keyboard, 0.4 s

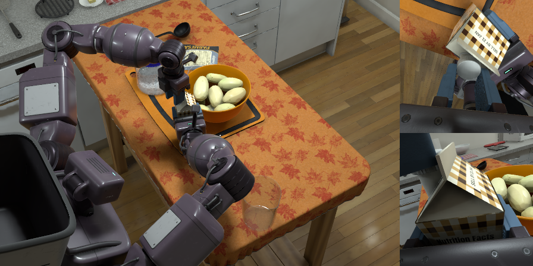R -84 1264 1245, -20 0 98, 98 -1 20, 69. L -115 1180 1228, -1 100 0, 67 1 -74, 29. Camera 2329, -2 74 67, 100 3 0

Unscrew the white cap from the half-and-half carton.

R> x10 L> d1 f3 x10
